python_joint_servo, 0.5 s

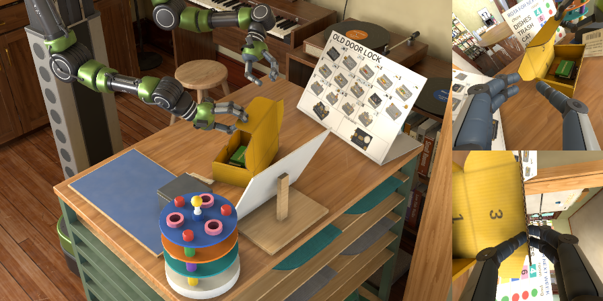R joints -14 10 81 19 -47 -25, 701 1 206, 85 53 -5, 5 1 100, 0, tips 0 -8 143, 12 7 144, -12 6 145. L joints 22 9 90 54 -103 -3, 611 231 206, 76 -49 -42, -65 -63 -43, 26, tips 0 22 145, 12 -21 147, -12 -21 147. Torso joints 788. Base. Camera 1597 -1097 1160, -53 60 -60, 77 64 -4
right.servo_j([-0.238, 0.178, 1.415, 0.333, -0.825, -0.435])
right.gripper.move(0.000)
right.move_thumb(0.000, -0.008, 0.143)
right.move_index(0.012, 0.007, 0.144)
right.move_middle(-0.012, 0.006, 0.145)
left.servo_j([0.387, 0.151, 1.576, 0.943, -1.804, -0.057])
left.gripper.move(0.026)
left.move_thumb(0.000, 0.022, 0.145)
left.move_index(0.012, -0.021, 0.147)
left.move_middle(-0.012, -0.021, 0.147)
torso.move(0.788)
base.move(0.000, 0.000, 0.000)

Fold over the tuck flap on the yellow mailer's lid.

right.servo_j([-0.240, 0.139, 1.304, 0.443, -0.585, -0.582])
right.move_thumb(0.000, 0.006, 0.136)
right.move_index(0.012, 0.000, 0.142)
right.move_middle(-0.012, -0.016, 0.133)
left.servo_j([0.387, 0.152, 1.575, 0.944, -1.805, -0.056])
left.move_index(0.012, -0.021, 0.146)
left.move_middle(-0.012, -0.020, 0.146)
